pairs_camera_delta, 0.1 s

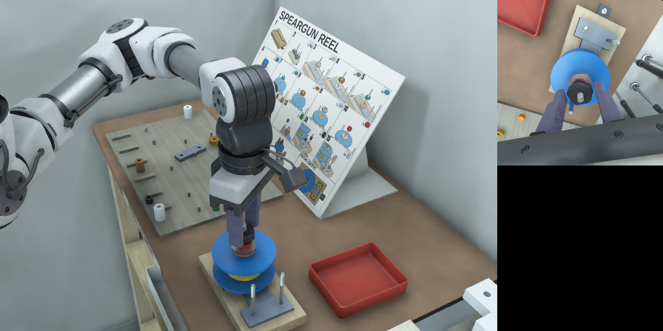R -7 94 756, 0 81 58, -47 51 -72, 41. Base. Camera 1503, 0 -81 -58

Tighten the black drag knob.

position x=+0 y=+0 z=+0 rotation rx=+0.0 ry=-23.6 rz=-16.9 | base forward=+0 left=+0 turn_left=+0.0
